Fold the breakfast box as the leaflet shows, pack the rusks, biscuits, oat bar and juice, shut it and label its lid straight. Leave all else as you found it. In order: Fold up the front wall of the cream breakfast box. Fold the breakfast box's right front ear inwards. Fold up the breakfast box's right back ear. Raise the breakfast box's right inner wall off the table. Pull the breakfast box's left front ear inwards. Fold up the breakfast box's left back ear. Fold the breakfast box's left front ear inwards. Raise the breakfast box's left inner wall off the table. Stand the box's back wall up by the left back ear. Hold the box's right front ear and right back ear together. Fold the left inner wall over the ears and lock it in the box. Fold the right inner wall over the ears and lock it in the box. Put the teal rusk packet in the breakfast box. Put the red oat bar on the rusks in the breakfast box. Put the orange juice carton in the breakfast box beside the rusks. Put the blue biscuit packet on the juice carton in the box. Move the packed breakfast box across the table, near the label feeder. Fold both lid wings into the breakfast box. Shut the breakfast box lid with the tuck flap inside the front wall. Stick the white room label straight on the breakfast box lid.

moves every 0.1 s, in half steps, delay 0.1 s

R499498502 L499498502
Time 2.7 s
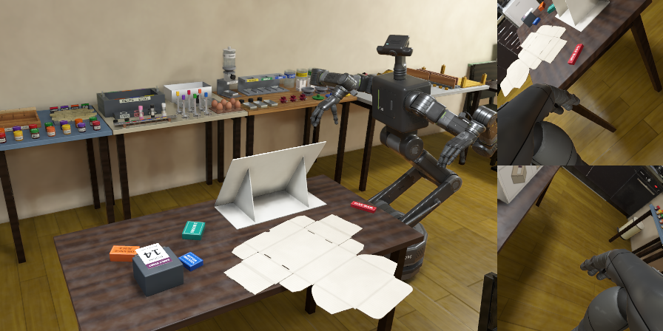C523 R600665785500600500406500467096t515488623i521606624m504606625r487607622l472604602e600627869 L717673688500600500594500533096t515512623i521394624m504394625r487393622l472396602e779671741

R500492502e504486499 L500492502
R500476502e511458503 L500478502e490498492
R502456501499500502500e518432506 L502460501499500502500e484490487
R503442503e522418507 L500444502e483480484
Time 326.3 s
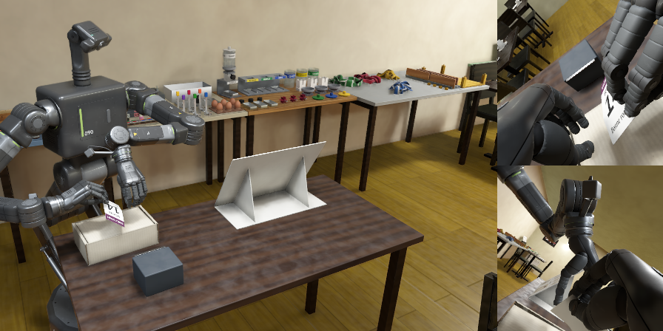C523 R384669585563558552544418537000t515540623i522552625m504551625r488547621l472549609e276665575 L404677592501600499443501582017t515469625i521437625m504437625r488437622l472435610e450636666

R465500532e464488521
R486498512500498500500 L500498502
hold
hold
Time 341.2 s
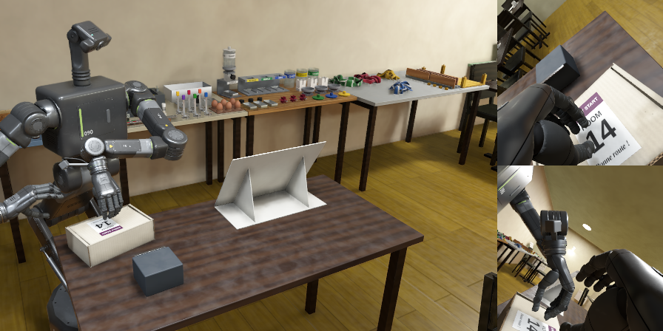C523 R353663561560557556542418539058t515510624i521583625m504584625r488584622l473586609e269665580 L385685586502600499443501582017t515469625i521437625m504437625r488437622l472435610e434648655

hold
hold
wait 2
R499498502
L502500501
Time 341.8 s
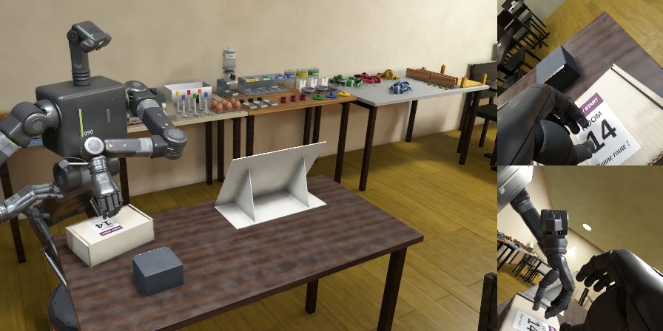C523 R353663561560557556542418539058t515510624i521583625m504584625r488584622l473586609e269665580 L385685586502600499443501582017t515469625i521437625m504437625r488437622l472435610e434646654

R499498504
hold
hold
hold
L512482515t500503500i500497500m500496500r500497500l500496500e516480504
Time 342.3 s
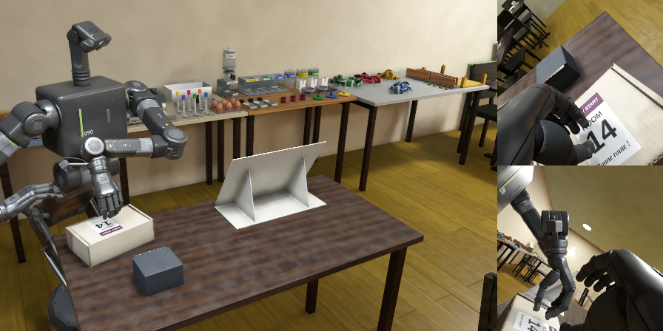C523 R353663561560557556542418539058t515510624i521583625m504584625r488584622l473586609e269665580 L385685586502600499443501582017t515469625i521437625m504437625r488437622l472435610e434646654

L524468529t500509500i500491500m500491500r500491500l500491500e534460510
L533456539t500514500i500486500m500486500r500486500l500488500e546448517
L534456543t500517500i500484500m500484500r500485500l500484500e544444520
L536452543i500488500m500488500r500488500e543450524
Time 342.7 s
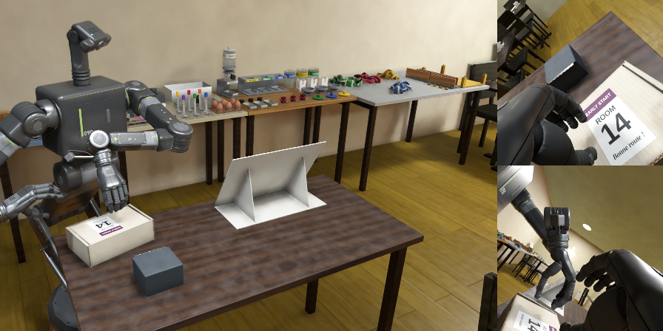C523 R353663561560557556542418539058t515510624i521583625m504584625r488584622l473586609e269665580 L389679592502600499443502582039t515480625i521426625m504426625r487425622l472424610e439641656

L536452543m500493500l500492499e537460526
L534452543e536464528
L534450545e537448530
L533454541e535446530
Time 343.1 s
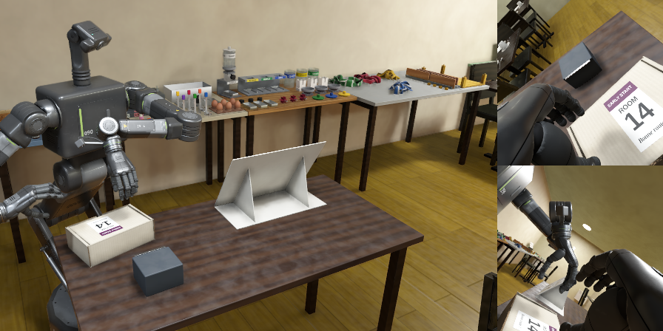C523 R353663561560557556542418539058t515510624i521583625m504584625r488584622l473586609e269665580 L396670600502600499443502582058t515489625i521417625m504416625r487416622l472414609e448632662

L530460538e531450531
L519476524e517468518
hold
hold
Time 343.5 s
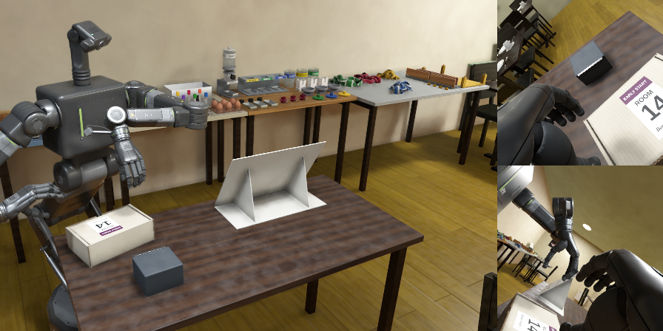C523 R353663561560557556542418539058t515510624i521583625m504584625r488584622l473586609e269665580 L401663606502600499443502582058t515490625i521417625m504416625r487416622l472413609e454622668

hold
hold
hold
hold
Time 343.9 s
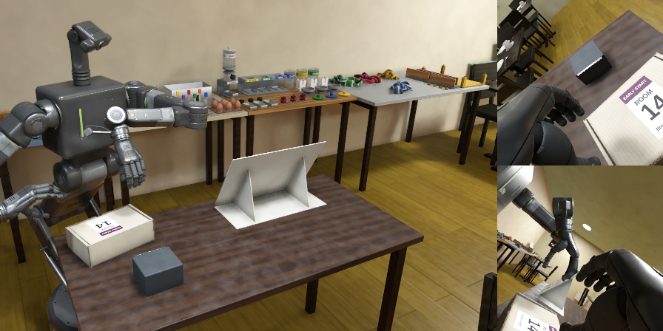C523 R353663561560557556542418539058t515510624i521583625m504584625r488584622l473586609e269665580 L401664606502600499443501582058t515490625i521417625m504416625r487416622l472413609e454622668

hold
hold
hold
hold
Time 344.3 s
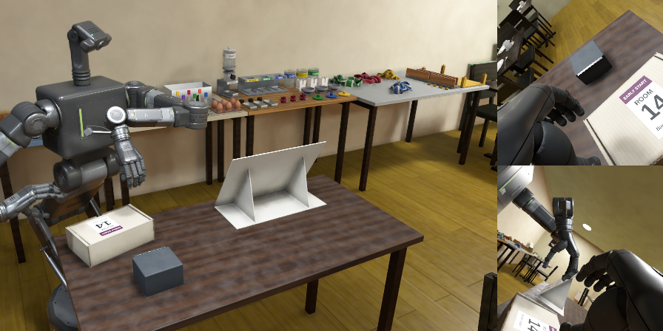C523 R353663561560557556542418539058t515510624i521583625m504584625r488584622l473586609e269665580 L401664606502600499443501582058t515490625i521417625m504416625r487416622l472413609e454622668

hold
hold
hold
hold
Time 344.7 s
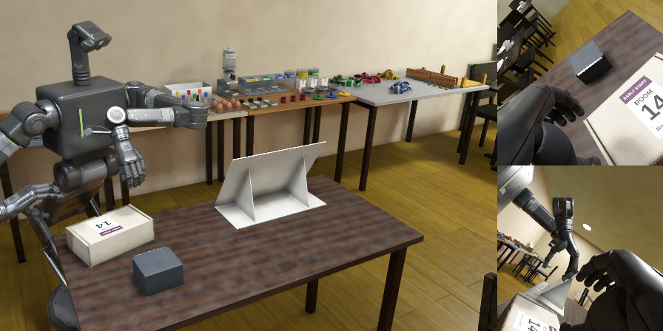C523 R353663561560557556542418539058t515510624i521583625m504584625r488584622l473586609e269665580 L401664606502600499443501582058t515490625i521417625m504416625r487416622l472413609e454622668

done
